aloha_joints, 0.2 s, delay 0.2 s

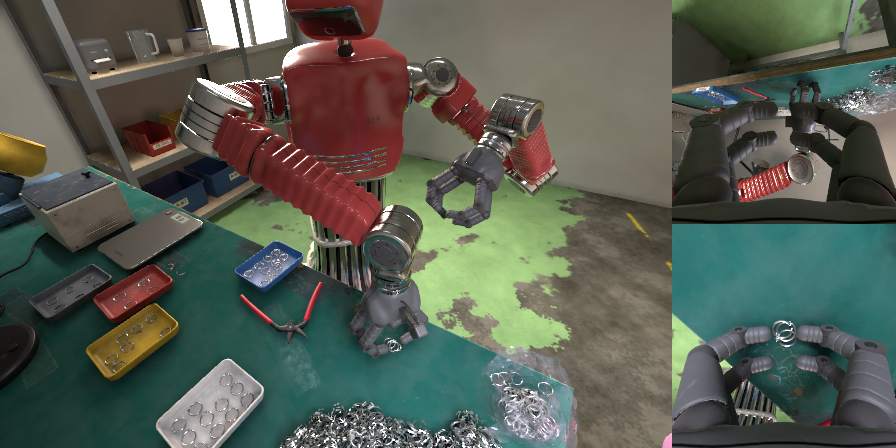R joints 120 9 -125 75 -65 64 -49, 627 -43 678, 0 0 -100, 24 -97 0, 24, tips 18 -20 131, 18 20 131, -18 21 131, -18 -21 131. L joints 49 40 -19 134 -105 86 88, 488 108 824, 32 -67 -67, 90 44 0, 13, tips 19 15 130, 18 -14 130, -18 -15 130, -18 15 131. Torso joints 211. Camera 979 -168 1207, -81 10 -58, 17 98 -6
[0.863, 0.695, -0.336, 2.336, -1.825, 1.506, 1.535, 0.11, 0.019, 0.015, 0.130, 0.018, -0.014, 0.130, -0.018, -0.015, 0.130, -0.018, 0.015, 0.131, 2.087, 0.159, -2.181, 1.303, -1.133, 1.115, -0.852, 0.19, 0.018, -0.020, 0.131, 0.018, 0.020, 0.131, -0.018, 0.021, 0.131, -0.018, -0.021, 0.131, 0.211]

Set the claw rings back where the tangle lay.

[0.863, 0.695, -0.336, 2.336, -1.825, 1.506, 1.535, 0.10, 0.019, 0.016, 0.130, 0.018, -0.015, 0.131, -0.018, -0.015, 0.131, -0.018, 0.015, 0.131, 2.087, 0.159, -2.181, 1.303, -1.133, 1.115, -0.852, 0.12, 0.018, -0.018, 0.131, 0.018, 0.015, 0.130, -0.018, 0.013, 0.131, -0.018, -0.013, 0.131, 0.211]
